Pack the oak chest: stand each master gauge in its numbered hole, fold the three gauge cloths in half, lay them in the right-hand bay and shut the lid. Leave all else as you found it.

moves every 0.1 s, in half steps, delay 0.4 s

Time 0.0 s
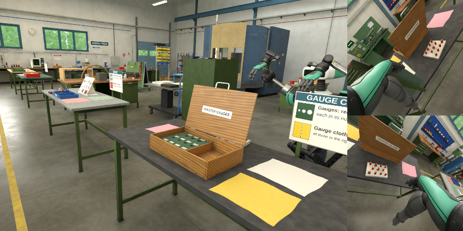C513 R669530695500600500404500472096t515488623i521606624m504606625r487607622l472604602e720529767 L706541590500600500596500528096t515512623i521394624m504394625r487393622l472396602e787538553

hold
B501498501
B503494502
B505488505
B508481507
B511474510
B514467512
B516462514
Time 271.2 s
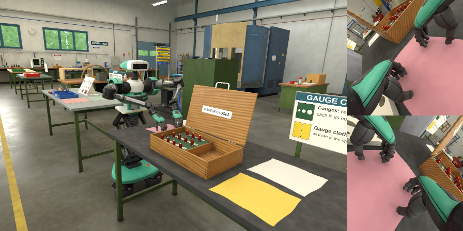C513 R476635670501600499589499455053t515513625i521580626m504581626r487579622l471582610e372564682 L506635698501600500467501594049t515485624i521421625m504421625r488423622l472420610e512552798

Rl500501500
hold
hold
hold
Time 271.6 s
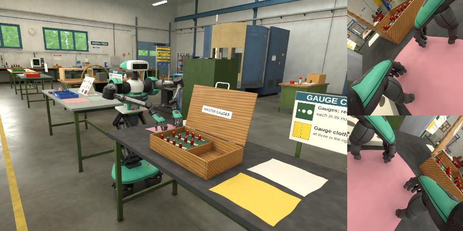C513 R476635670501600499589499455066t515506624i521587626m504587625r487587622l472590609e372564682 L506635698501600500467501594066t515494624i521413625m504413625r488412622l473411609e512552798

hold
R500504500499500498500 L498504501497500500500
R500508500 L498508501
R498510501499500498500 L500510500
R498508501 L500508500
R499506498 L500506500
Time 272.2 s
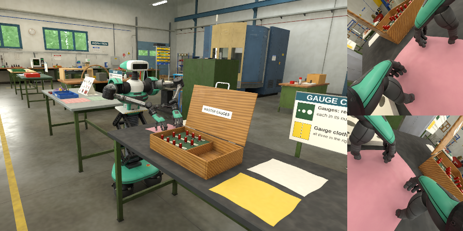C513 R476635670501600499589499455066t515506624i521587626m504587625r487588622l472590609e372564682 L506635698501600499467501594066t515494624i521413625m504413625r488412622l473410609e512552798

R499506498
L500504500
hold
hold
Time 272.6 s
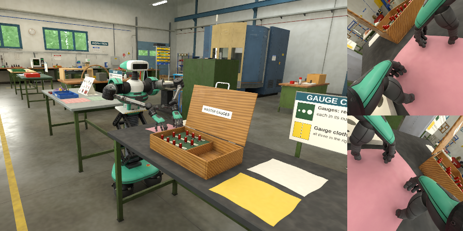C513 R476637670502600499589498455066t515507624i521587626m504587625r487588622l472590609e372565682 L506637698501600498467502594066t515493624i521413625m504413625r488412622l473410609e513553798

Rt500505500i500496500m500495500r500495500l500496500 Lt501495500i500505500m500505500r500505500l500506500
hold
Ri500496500m500495500r500495500l500496500 Li500505500m500505500r500505500l500505500
Rt500505500i500496500m500495500r500495500l500496500 Lt501495500i500505500m500505500r500505500l500505500
Ri500495500m500495500r500495500l500495500 Li500505500m500505500r500505500l500506500
Rt500505500i500495500m500495500r500495500l500496500 Lt501495500i500505500m500505500r500505500l500505500
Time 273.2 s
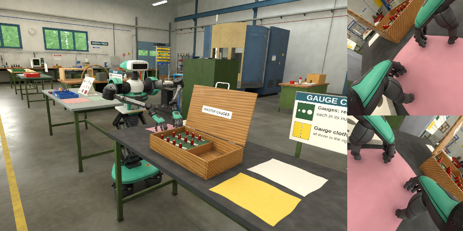C513 R476637670501600499589498455065t515507624i521586626m504586625r487586622l473588609e372565682 L506637698501600499467502594064t514493624i521414625m504414625r488414622l473412609e513553798

Ri500495500m500495500r500495500l500496500 Li500505500m500505500r500505500l500505500
Rt500506500i500495500m500495500r500495500l500496500 Lt501494500i500505500m500505500r500505500l500505500
Ri500495500m500495500r500495500l500496500 Li500505500m500505500r500505500l500505500
Rt500501500i500494500m500495500r500495500l500496500 Lt501494500i500505500m500505500r500505500l500505500
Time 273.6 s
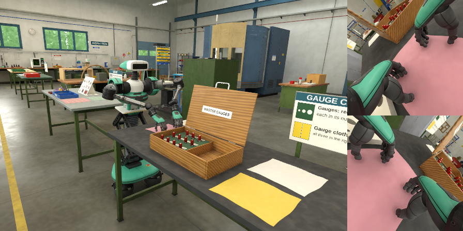C513 R476637670501600499589498455058t515508624i521581626m504580626r487580622l472583609e372565682 L506637698501600499467501594057t514492624i521420625m504420625r488420622l473419609e513553798

Ri500494500m500495500r500495500l500496500 Lt501493500i500505500m500505500r500505500l500505500
Ri500494500m500495500r500495500l500496500 Lt501498500i500505500m500505500r500505500l500505500
Ri500494500m500495500r500495500l500495500 Li500505500m500505500r500505500l500505500
Ri500494500m500495500r500495500l500495500 Li500505500m500505500r500505500l500505500
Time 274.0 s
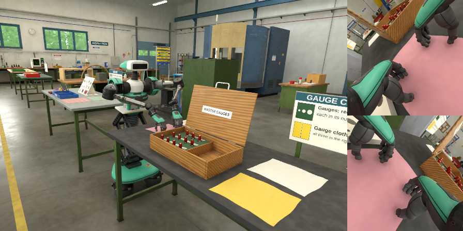C513 R476637670501600499589498455050t514508624i521574626m504573625r488573622l472577609e372565682 L506637698501600499467501594049t514491624i521427625m504427625r488427622l473427609e513553798

Ri500494500m500494500r500495500l500495500 Li500505500m500505500r500505500l500505500
Ri500494500m500494500r500495500l500495500 Li500505500m500506500r500505500l500505500
Rt500502500i500493499m500494499r500495500l500495500 Li500506500m500506500r500505500l500505500
Ri500492499m500494499r500495500l500494500 Li500506500m500507499r500505500l500505500
